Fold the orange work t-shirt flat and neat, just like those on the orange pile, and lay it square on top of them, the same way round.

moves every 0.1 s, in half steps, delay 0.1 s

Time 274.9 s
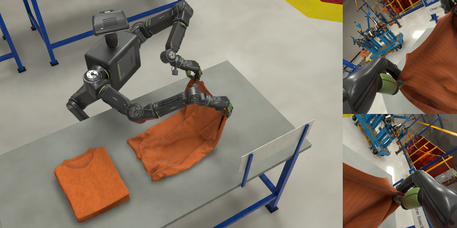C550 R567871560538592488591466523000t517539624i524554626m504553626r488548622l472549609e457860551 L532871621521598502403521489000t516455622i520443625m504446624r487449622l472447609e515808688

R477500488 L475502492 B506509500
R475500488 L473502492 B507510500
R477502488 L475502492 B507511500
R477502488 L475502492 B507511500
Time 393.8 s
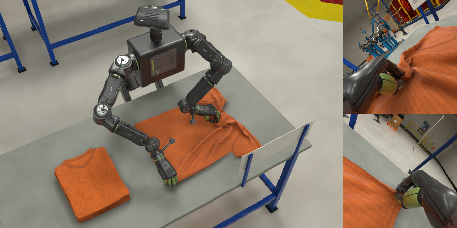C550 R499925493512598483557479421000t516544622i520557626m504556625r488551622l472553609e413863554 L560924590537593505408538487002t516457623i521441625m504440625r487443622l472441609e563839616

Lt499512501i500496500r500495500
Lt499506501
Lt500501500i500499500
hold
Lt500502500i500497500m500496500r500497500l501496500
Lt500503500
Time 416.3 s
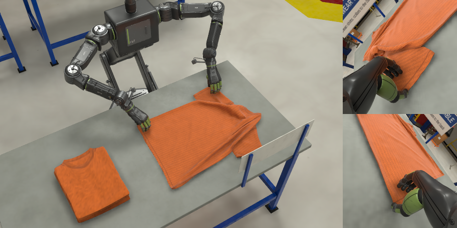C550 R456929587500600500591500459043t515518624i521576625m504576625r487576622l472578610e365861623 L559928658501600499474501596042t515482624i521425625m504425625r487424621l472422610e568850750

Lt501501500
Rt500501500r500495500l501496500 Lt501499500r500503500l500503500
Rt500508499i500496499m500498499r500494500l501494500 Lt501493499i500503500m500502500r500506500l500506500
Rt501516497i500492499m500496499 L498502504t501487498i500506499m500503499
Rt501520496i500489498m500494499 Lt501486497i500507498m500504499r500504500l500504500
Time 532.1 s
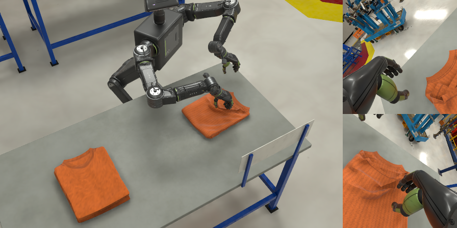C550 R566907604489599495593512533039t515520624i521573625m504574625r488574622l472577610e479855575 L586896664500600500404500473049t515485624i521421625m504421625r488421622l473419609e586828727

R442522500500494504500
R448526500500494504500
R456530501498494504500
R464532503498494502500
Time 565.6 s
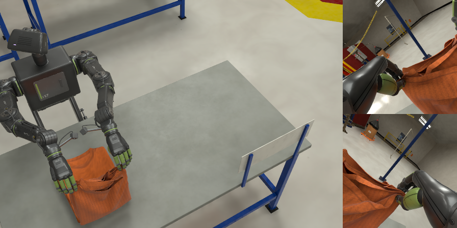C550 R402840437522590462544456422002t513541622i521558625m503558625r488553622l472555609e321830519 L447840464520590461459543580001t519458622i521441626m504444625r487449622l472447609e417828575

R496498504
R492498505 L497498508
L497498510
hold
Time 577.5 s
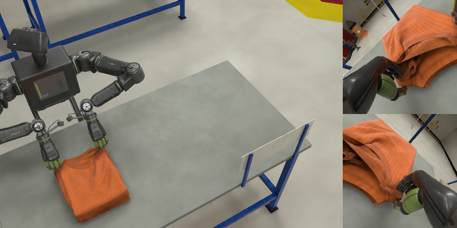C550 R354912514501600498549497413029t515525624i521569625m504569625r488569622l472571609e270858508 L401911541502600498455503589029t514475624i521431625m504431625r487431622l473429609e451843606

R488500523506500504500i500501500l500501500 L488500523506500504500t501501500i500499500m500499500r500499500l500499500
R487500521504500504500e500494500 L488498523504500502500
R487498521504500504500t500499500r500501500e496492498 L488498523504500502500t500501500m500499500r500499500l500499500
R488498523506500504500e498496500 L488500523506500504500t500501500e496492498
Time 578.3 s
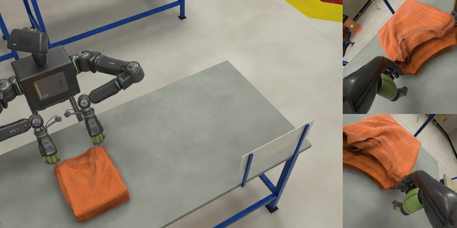C550 R349912523497600505549506413032t515523624i521571625m504571625r488571622l472573609e269857509 L396911550497600505455494589032t515477624i521430625m504430625r487429622l473427609e451842606

R498496504 L498496506
R500490502 L498490504
R498484504502500500500 L498484504502500500500
R498476504502500502500 L498478504502500502500
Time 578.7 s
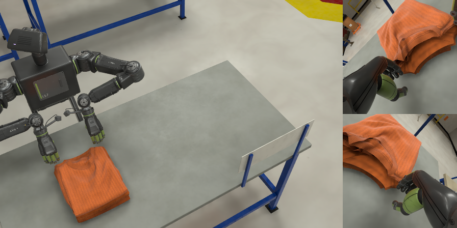C550 R348910523496600507549508413032t515523624i521571625m504571625r488571622l472573609e269856509 L396909551497600507455492589032t515477624i521430625m504430625r487429622l473427609e451841606

R498470502502500502500 L500470502502500502500
R502462502504500502500 L502462500504500502500
R502454498504500502500 L502456496504500502500
R504450494504500502500 L503450492504500502500
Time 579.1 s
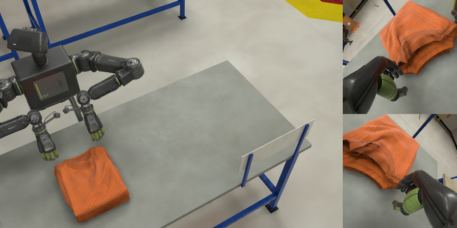C550 R349902523495599509549511413033t515523624i521571625m504571625r488571622l472573609e269852509 L396902550495599509455490589032t515477624i521430625m504430625r487429622l473427609e451836608

R507446487504500502500e502464502 L507448487504500502500
R511444483504500504500e510464501 L511446483504500502500
R513444481 L513444481504500502500
R514442475502500502500 L516444475504500502500
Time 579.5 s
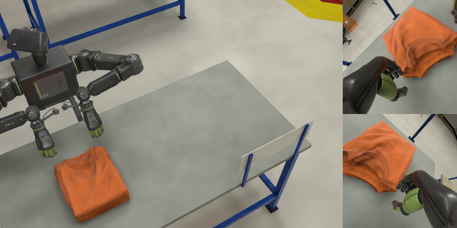C550 R351890519493599512548514413033t515523624i521571625m504571625r488571622l472573609e270845509 L398890547494599512455486588032t515477624i521430625m504430625r487429622l473427609e450831610

R516442473504500502500 L516444471504500502500
R520444469504500502500 L518444467504500502500
R523444462504500504500 L521446462504500502500
R523448460 L523450460504500502500
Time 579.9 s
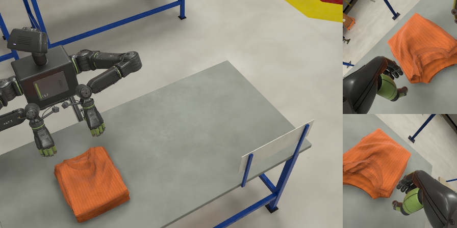C550 R355879513491598515548517414033t515523624i521571625m504571625r488571622l472573609e272841509 L402879540492598516455483588032t515477624i521430625m504430625r487429622l473427609e449827610

R523456462502500502500 L523458462502500502500
R520464467 L520466467502500502500
R516472473502500500500 L516472471
R511480481 L511480479e489490491
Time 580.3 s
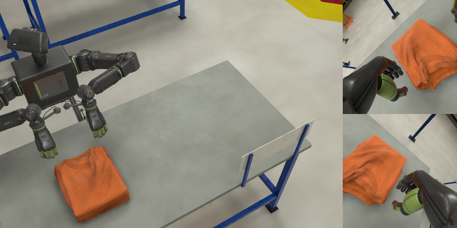C550 R360870504490598518548521414033t515523624i521571625m504571625r488571622l472573609e279837509 L407870531491598518455479587032t515477624i521430625m504430625r487429622l473427609e446825606

R507488487500500500500e508490501 L507486489500500500500
R504492496 L504492496
hold
hold
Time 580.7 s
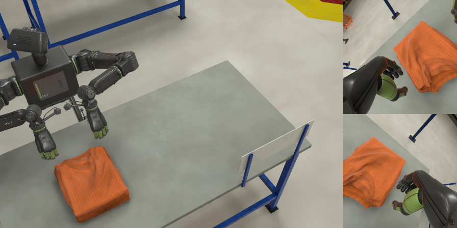C550 R361869502490598518548521415033t515523624i521571625m504571625r488571622l472573609e280835509 L408869529491598519455479587032t515477624i521430625m504430625r487429622l473427609e445823605

hold
R498500502t500499500r500501500l500501500 L498500504t500501500i500499500m500499500r500499500l500499500
R498502506498498498500t500498500i500501500m500501500 L496500506498502500500t500502500l500498500
R499504512496496496500r500501500 L493504509496504498500m500499500r500499500
R497506516496494496500i500501500m500502500r500501500l501501500 L489508511494504498500i500499500m500499500r500499500
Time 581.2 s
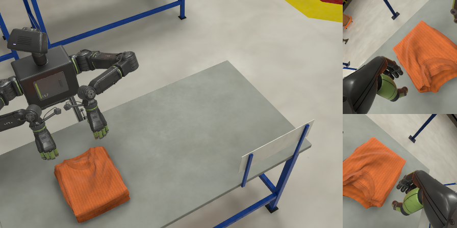C550 R361869502490598517549519415034t515522624i521571625m504571625r487572622l472574609e279836509 L408869530491598518456480588034t515478624i521429625m504429625r487428622l473426609e445824606

R497512520494492494500m500501500 L485512515492506497500m500499500r500499500
R498518524492490495500t500499500i500501500m500501500r500502500l500502500 L485516517490508497500t500501500i500498500m500498500r500498500l500499500
R496522526491490493500 L483520517488508497500m500499500r500499500
R498524526491488493500t500498500i500501500m500501500 L483524519488508497500t500502500m500499500r500499500l500499500
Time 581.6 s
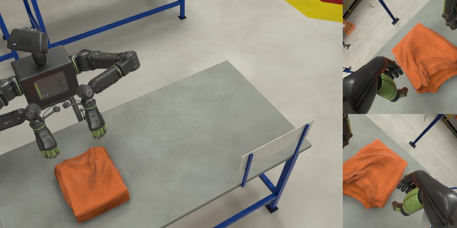C550 R361872506493599512554514417036t515522624i521572625m504573625r487573622l473575609e276837509 L405872532494599512460486590036t515479624i521428625m504428625r487427622l473425609e447825608

R498526526489488493500i500501500 L483528519488510495500t500501500l500499500
R498528524489488493500i500501500m500501500r500501500l500501500 L485530517488510495500t500501500i500499500m500499500r500499500l500499500
R496532522489488491500i500501500 L485532515488510497500l500499500
R495536520489488491500t501499500i500501500m500501500l500501500 L485534515488510497500t500502500i500499500m500499500r500499500l500499500
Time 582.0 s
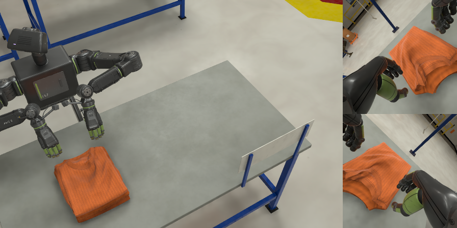C550 R361878511498600504562504422039t514520624i521573625m504574626r487574622l472576609e273841509 L402878535498600503466496594038t515480624i521426625m504426625r487426622l473424609e449828611

R497536520489488493500i500501500m500501500l500501500 L485536513488510495500m500499500l500499500
R499536520491488493500t500498500i500501500m500502500r500501500l500502500 L487536513488508495500i500499500m500499500r500499500l500498500
R499536518491488493500i500501500l500501500 L489536513490508497500m500499500r500499500l500499500
R497534516491490493500i500501500r500502500l500501500 L489534511490508497500t500501500i500499500m500499500r500498500l500499500
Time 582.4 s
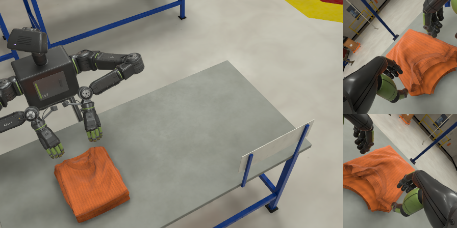C550 R360887515504600496569494428041t515519624i521575625m504575626r487575622l472577609e269847509 L399887537501600494473506596041t515481624i521425625m504425625r487425622l472423609e452833612

R499530512494492494500i500501500e490514503 L491530509492506499500m500499500
R499524508494494496500t500499500i500501500m500501500l500501500 L494522506494506498500t500501500i500499500m500499500l500499500
R498514506496496496500i500501500 L496516504496504498500m500499500
R498508506 L496508504
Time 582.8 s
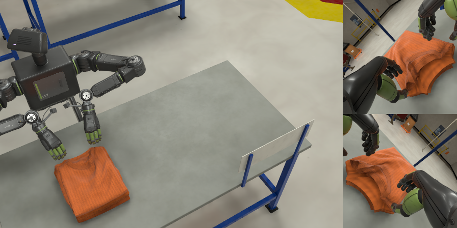C550 R360894517509599491573487433043t515518624i521576626m504576626r487577622l472578609e266851509 L397894539503599488478513597043t514482624i521424625m504424625r487423622l472422609e453838613

hold
hold
hold
R500500500 L500502500
R502506500502498502500 L500506500502500500500
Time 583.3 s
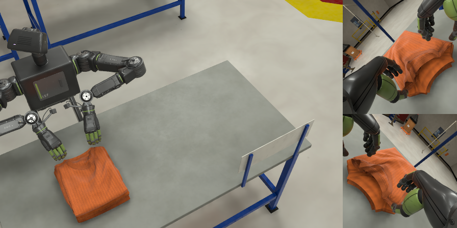C550 R360895518510599491574487434044t515517624i521576626m504577626r487577622l472579609e266852509 L397895539503599487479513597044t514482624i521424625m504423625r487423622l472421609e453839612

R502512498504498506500 L502512498506500502500e498498494
R502518496507500508500 L502518496508500501500e497498492
R504526496507500510500 L502524496512500503500
R504530496509500509500 L502528496514500503500
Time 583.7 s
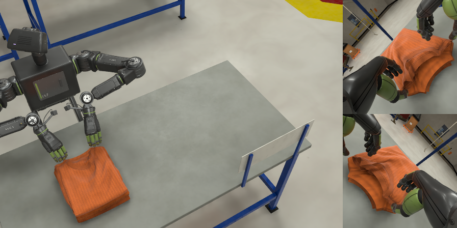C550 R361898517507600494574491434044t515517624i521576626m504577626r487577622l472579609e267853509 L397898538502600491479510597044t514482624i521424625m504423625r487423622l472421609e453839611

R504530494509500509500 L502528496514500503500
R502530496509500511500 L502530496514500503500
R502530498511500511500 L502530498514500503500
R502532498511502509500 L502528498514500503500
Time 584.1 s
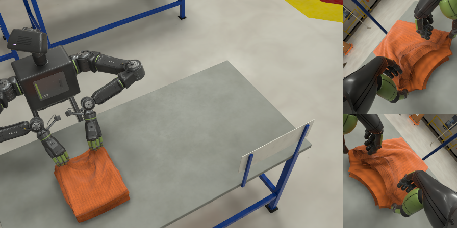C550 R361905516498600501575502434045t515517624i521576626m504577626r487577622l472579609e270855508 L398905537500600502479498598044t514482624i521424625m504423625r487423622l472421609e452841608

R502528500509500509500 L500526498512500503500
R502522500507500508500 L500522500510500501500
R500516500504500506500 L500514502506500502500
R500510502 L500508502
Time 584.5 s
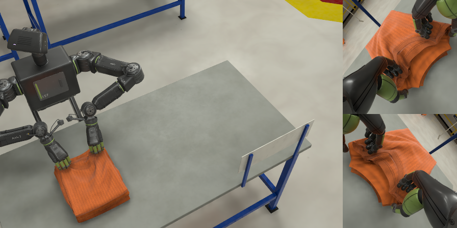C550 R361911515491599508574512434044t515517624i521576625m504577625r487577622l472579609e273857508 L398911537498599512479488597043t514482624i521424625m504424625r487423622l472421609e450843605

R496508504 L498508504502500500500
R494508504 L498508506i500498501
R491508509r500501499 L497508512m501498501r501499500
R485508513i499501500m501501500 L493508517
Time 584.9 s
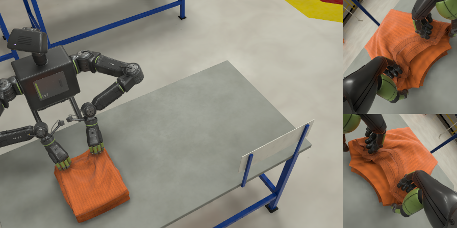C550 R361912515491599508574512434044t515517624i521576625m504577625r487577622l472579609e273857508 L398911537498599512479488597043t514482624i521424625m504424625r487423622l472421609e450843605

R481508517 L491508519
R481508517502500504500m501500501 L489508521i500501500
R479508518i500497500 L490508523
R479508520i500496500m500497501 L489508521i500503500
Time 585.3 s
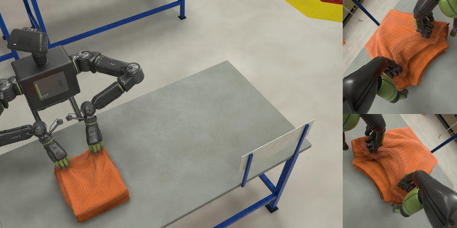C550 R359912517491599508574512434048t515517624i520580625m504579625r487578621l472579609e271858508 L397911539498599512479488597046t514482624i521421626m505422625r488422622l472421609e451843605

R479510520i500496500r500499501e492498503 L489508521
R481510517i501496500m500495500 L491508521i500505499m499501500r499501500
R485510513m500494500 L493508517
R487510511m500493499 L495508512i500505499m499502500
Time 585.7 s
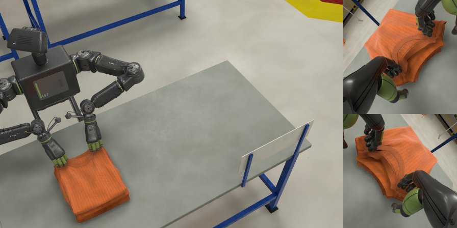C550 R356912520491599507574512434047t515517624i521577626m504581626r487578622l472579609e269857509 L395911542498599511479488597046t514483624i521421626m504422626r488422622l472421609e451843606

Li500504500m500502500
Rm499493499r500500499
Rm499495500
Ri500497499 Lr500500499
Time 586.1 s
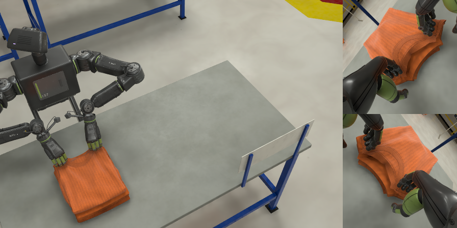C550 R355912521491599508574512434045t515517624i521578626m504575625r487577622l472579609e268857509 L395912543498599512479488597043t514483624i521425625m504423625r487423622l472421609e451843606

Ri500496499 Li500500501
Rm500499500
Rm500500501 Li501500500r500500501
Ri499496500r500500501 Li501499500
Rm500501500
R494506506m500502500 L498502504i500499500
R494502506 L498498504i500498500
